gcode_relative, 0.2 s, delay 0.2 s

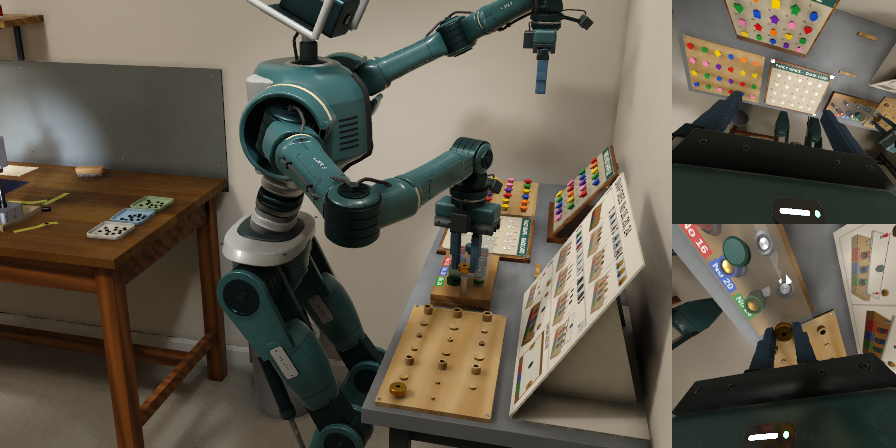R 392 -212 79, 0 0 -100, 97 -25 0, 25. L 501 226 343, 0 0 -100, 0 -100 0, 110. Base. Camera 500 -1527 655, -25 90 -36, 97 26 -1

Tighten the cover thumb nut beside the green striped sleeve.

T1 G91 G1 X0.0 Y0.0 Z0.0 A0.0 B0.0 C16.3 S39.9
